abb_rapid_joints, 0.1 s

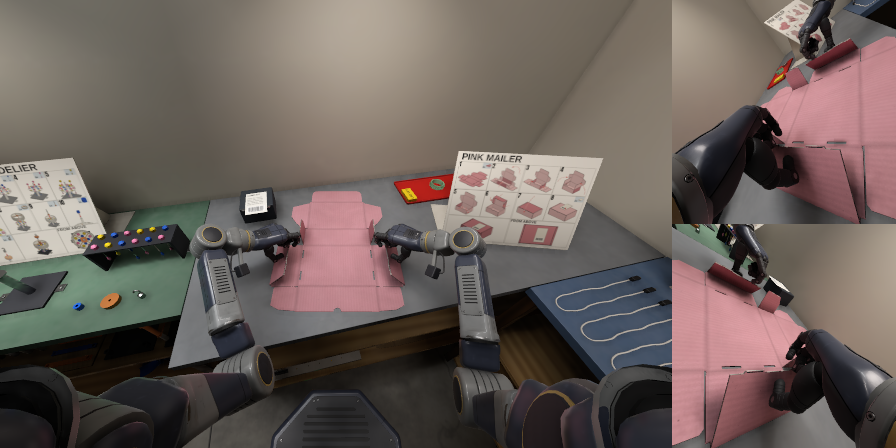R joints 35 22 -26 87 60 -78 -60, 527 -156 852, 20 28 -94, 55 76 35, 21, tips 18 22 107, 17 73 108, 6 44 74, -10 40 66, -21 39 60. L joints -11 25 35 86 41 -92 -71, 529 147 851, 19 -28 -94, -53 78 -34, 21, tips 18 -22 107, 17 -73 108, 6 -44 74, -10 -40 66, -21 -39 59. Torso joints 563. Base. Head 0 47. Camera 112 0 1424, 68 0 -73, 0 -100 0
T_ROB_R: MoveAbsJ [34.9,22.5,-25.6,87.2,59.6,-77.8,-60.0], vmax, fine, tool0;
T_ROB_R: g_MoveTo 20.9;
T_ROB_R: Set_thumb [18.2,22.3,106.8];
T_ROB_R: Set_index [16.7,72.8,107.8];
T_ROB_R: Set_middle [6.1,43.6,73.9];
T_ROB_R: Set_ring [-9.7,40.4,66.0];
T_ROB_R: Set_little [-21.1,39.0,59.6];
T_ROB_L: MoveAbsJ [-11.3,24.9,35.0,86.1,41.3,-91.7,-71.4], vmax, fine, tool0;
T_ROB_L: g_MoveTo 21.1;
T_ROB_L: Set_thumb [18.0,-21.9,106.6];
T_ROB_L: Set_index [16.6,-72.5,107.6];
T_ROB_L: Set_middle [6.0,-43.6,74.2];
T_ROB_L: Set_ring [-9.7,-40.0,65.7];
T_ROB_L: Set_little [-21.5,-39.0,59.5];
Set_torso [563.1];
Set_base [0.0,0.0,0.0];
Set_head [0.0,47.0];

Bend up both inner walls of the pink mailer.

T_ROB_R: MoveAbsJ [36.2,25.1,-25.2,87.3,58.6,-81.4,-58.2], vmax, fine, tool0;
T_ROB_R: g_MoveTo 23.0;
T_ROB_R: Set_thumb [16.7,19.9,107.5];
T_ROB_R: Set_index [16.6,72.7,107.7];
T_ROB_R: Set_middle [5.7,43.6,74.0];
T_ROB_R: Set_ring [-9.8,40.0,65.9];
T_ROB_R: Set_little [-21.4,39.0,59.0];
T_ROB_L: MoveAbsJ [-8.2,27.7,33.8,86.1,38.0,-96.0,-71.0], vmax, fine, tool0;
T_ROB_L: g_MoveTo 22.8;
T_ROB_L: Set_thumb [16.0,-19.9,107.6];
T_ROB_L: Set_index [16.4,-72.5,107.8];
T_ROB_L: Set_middle [6.0,-43.7,74.7];
T_ROB_L: Set_ring [-9.7,-40.2,66.2];
T_ROB_L: Set_little [-21.1,-39.0,59.8];
Set_base [-0.2,0.0,0.0];
Set_head [-0.1,47.0];
